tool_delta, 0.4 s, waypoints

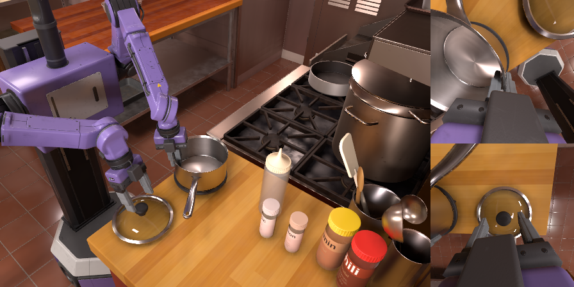R -203 732 626, 27 95 -16, -50 0 -87, 66. L -118 758 807, 10 99 0, -99 10 1, 11. Camera 825, 1 65 76, 100 -1 0

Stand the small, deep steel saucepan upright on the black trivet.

R499500499500500500500 L500501500501500500536
